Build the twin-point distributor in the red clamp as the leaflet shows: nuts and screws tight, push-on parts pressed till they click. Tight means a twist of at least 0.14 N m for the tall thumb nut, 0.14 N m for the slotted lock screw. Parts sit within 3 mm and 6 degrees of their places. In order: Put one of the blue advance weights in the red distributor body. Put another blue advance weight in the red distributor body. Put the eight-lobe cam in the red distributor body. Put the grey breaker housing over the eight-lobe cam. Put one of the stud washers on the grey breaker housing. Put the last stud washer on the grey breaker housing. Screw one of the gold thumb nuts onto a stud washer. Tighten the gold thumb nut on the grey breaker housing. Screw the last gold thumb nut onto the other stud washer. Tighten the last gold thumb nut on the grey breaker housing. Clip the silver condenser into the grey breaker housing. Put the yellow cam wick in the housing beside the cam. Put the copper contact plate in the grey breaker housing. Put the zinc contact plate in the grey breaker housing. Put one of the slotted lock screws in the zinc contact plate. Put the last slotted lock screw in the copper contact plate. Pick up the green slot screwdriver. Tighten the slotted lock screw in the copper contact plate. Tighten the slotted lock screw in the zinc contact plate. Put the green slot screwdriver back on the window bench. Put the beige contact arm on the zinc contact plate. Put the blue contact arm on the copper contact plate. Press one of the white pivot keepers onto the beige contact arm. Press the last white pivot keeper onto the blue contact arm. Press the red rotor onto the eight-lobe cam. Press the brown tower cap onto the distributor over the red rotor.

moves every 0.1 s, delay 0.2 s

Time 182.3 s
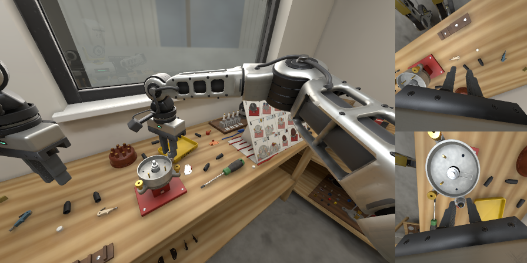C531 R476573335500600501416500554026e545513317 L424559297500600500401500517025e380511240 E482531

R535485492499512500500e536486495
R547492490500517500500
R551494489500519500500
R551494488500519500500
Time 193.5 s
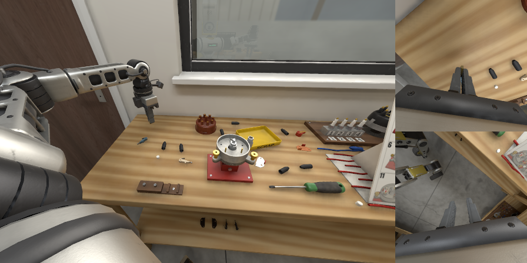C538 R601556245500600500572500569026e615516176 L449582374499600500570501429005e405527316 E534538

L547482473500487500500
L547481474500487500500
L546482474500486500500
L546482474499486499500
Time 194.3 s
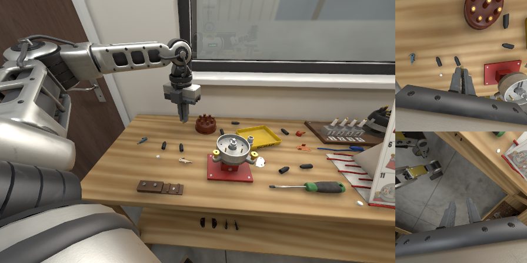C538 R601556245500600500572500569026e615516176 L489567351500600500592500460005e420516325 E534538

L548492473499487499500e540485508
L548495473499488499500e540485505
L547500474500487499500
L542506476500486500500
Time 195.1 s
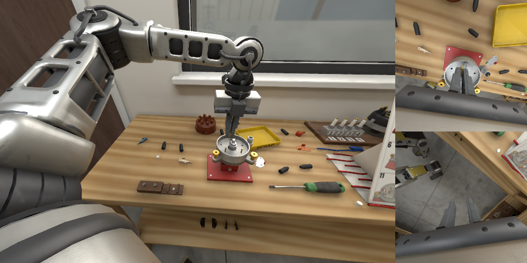C538 R601556245500600500572500569026e615517176 L525566330500600500600500493005e452505330 E534538

L500500500
hold
hold
L499501501504500499500
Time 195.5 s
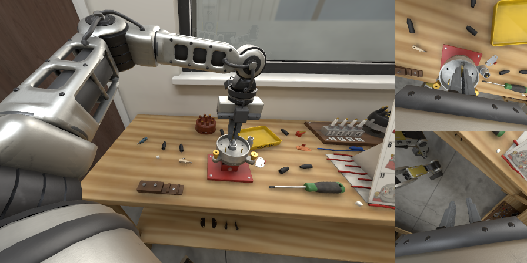C538 R601556245500600500572500569026e615517176 L526569330500600500600500493005e455506330 E534538

L499501502508499499500
L499501502509499499500
L500501501508500500500
L500503501505500500500
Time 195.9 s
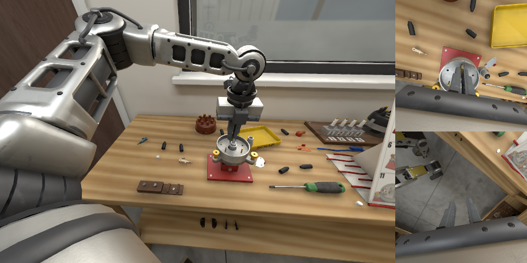C538 R601556245500600500572500569026e615517176 L526569330501600507600499494005e454505330 E534538

L500504500
L501504500
L502502500
L503501500
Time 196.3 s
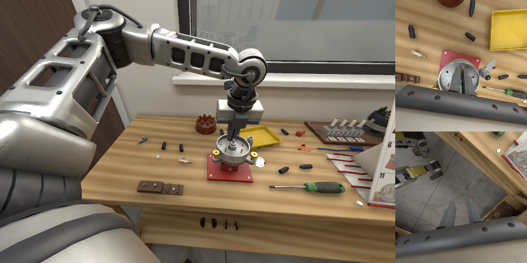C538 R601556245500600500572500569026e615517176 L526570330501599513600499494005e454504330 E534538

L503502500
hold
L500501499
L499501499
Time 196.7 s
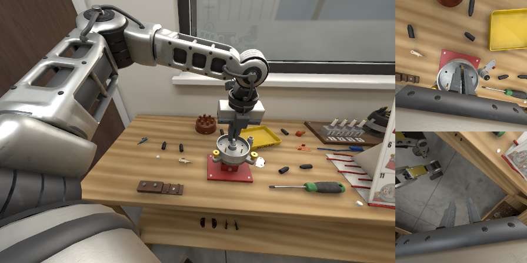C538 R601556245500600500572500569026e615517176 L527571330501599513600500494005e455504330 E534538

L499501498
L499501498
L499500498
L500500498498500500500
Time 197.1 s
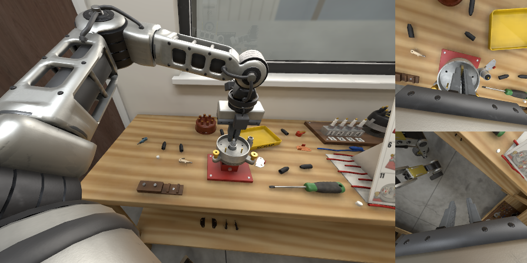C538 R601556245500600500572500569026e615517176 L527571330501599513600499494005e455504330 E534538

L500501499496500500500
L500502500495500501500
L500502500495500501500
L500502500495500500500
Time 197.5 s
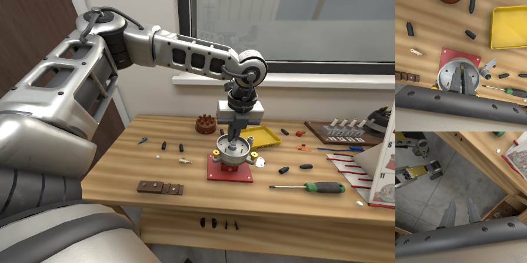C538 R601556245500600500572500569026e615517176 L527571329501600510600499494005e455505330 E534538

L500502500495500500500
L500502501496500500500
L500502501496500501500
hold
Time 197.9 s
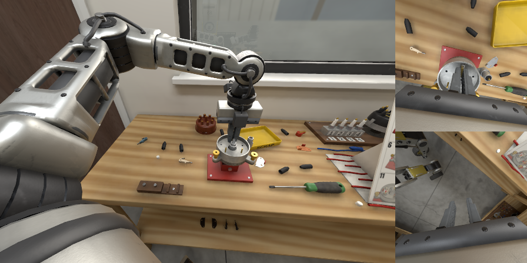C538 R601556245500600500572500569026e615517176 L527572330501600503600499494005e455506331 E534538

hold
hold
L500501501500500500510
L500501501500500500509
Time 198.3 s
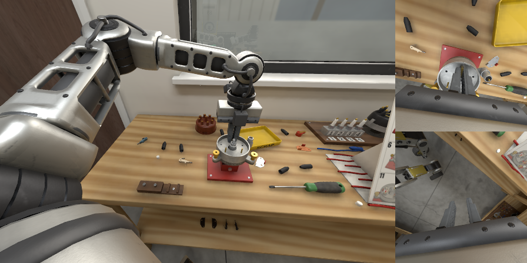C538 R601556245500600500572500569026e615517176 L527572330500600500600500494005e455507331 E534538

hold
hold
L498491500
L496477500500501500500
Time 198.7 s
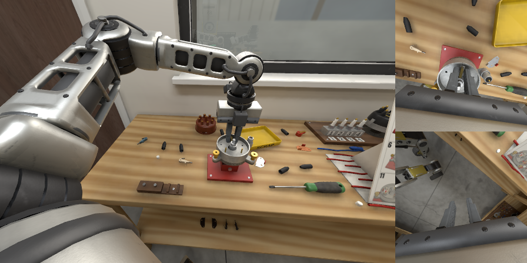C538 R601556245500600500572500569026e615517176 L527572330500600499600500494014e455508331 E534538

L486469500500505500500
L468472500500511500500
L456480499500515500500e455497494
L452488499500516500500e453502492
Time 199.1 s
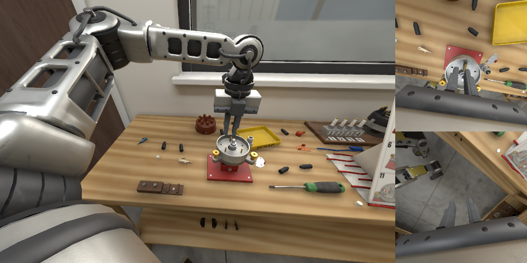C538 R601556245500600500572500569026e615517176 L522563330500600500599500489014e452505330 E534538

L454493499500517500500
L454495500500518500500
L452496500500519501500
L449497500500519501500
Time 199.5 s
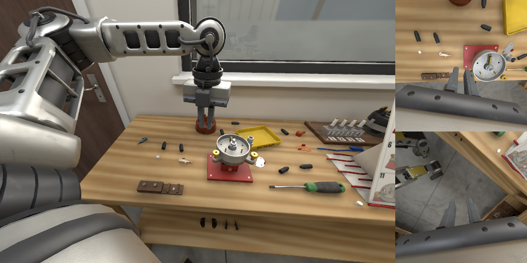C538 R601556245500600500572500569026e615517176 L502558330501600500594499465014e432506327 E534538

L452497499500518501500
L459498499500515500500
L472499500500510500500
hold
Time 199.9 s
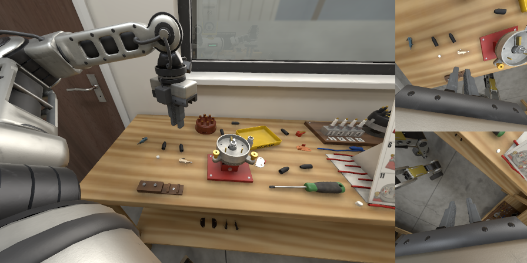C538 R601556245500600500572500569026e615517176 L482556330501600500581499442014e414514321 E534538

L498500500
hold
hold
R500498500 L500498500
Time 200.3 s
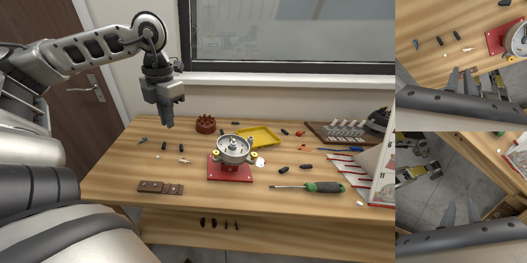C538 R601556245500600500572500569026e615517176 L477556330501600500577499437014e407518317 E534538

R500493500e500492500 L500493500e500490500
R500485500e500484500 L500485500e500482500
R500478500e500478500 L500478500e500476500
R500473500e500476500 L500474500e501475500
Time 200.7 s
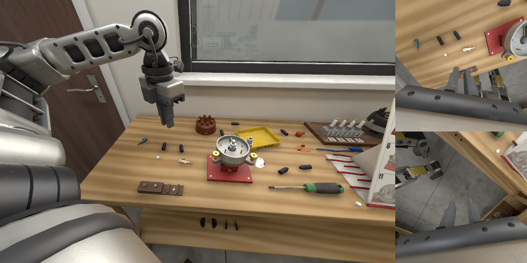C538 R601556245500600500572500569026e615518176 L477556330500600500578500437014e407519317 E534538

R500471500e500474501 L500471500e502474500
R500474500e500475500 L500474500e501476500
R500476500e500477500 L500476500e501476500
R500479500e500478500 L500478500e501478500
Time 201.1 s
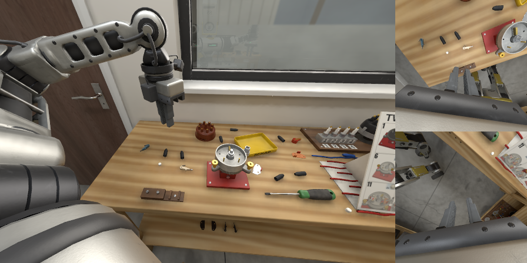C538 R601555245500600500572500569026e615518177 L477555330501600500578499437014e408519317 E534538

R500480500e500479500 L500479500e501479500
R500481500e500480500 L500481500e500480500
R500485500e500481499 L500486500e499481500
R500493500 L500493500
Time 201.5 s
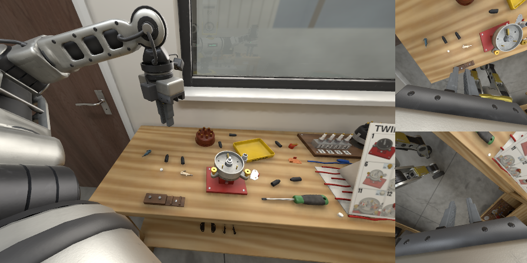C538 R601555245500600500572500569026e615517177 L477555330501600500578500437014e408518317 E534538

hold
hold
hold
hold
